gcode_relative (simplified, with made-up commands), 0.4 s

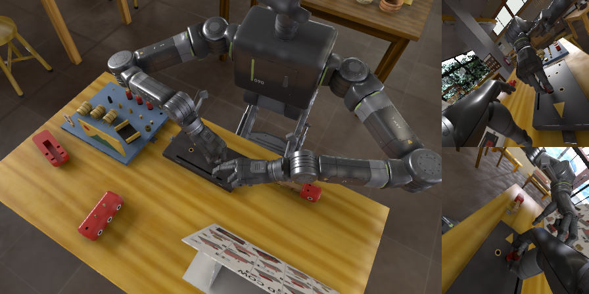R 377 -75 38, 3 3 -100, 8 100 3, 13, tips 15 32 124, 25 60 125, 5 60 125, -10 43 56, -22 42 51. L 442 21 80, 14 -41 -90, -30 85 -43, 96, tips 15 12 123, 23 -106 124, 6 -106 125, -10 -40 66, -21 -39 60. Base. Camera 851 164 900, -50 -23 -83, -43 90 1

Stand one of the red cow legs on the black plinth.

T1 G91 G1 X0.5 Y-1.1 Z-5.3 A0.0 B0.0 C0.0 S0.0
T1 M100 (thumb) 0.7 9.5 -4.4
T1 M100 (index) -1.3 -5.0 -1.7
T1 M100 (middle) -0.1 -3.6 -2.4
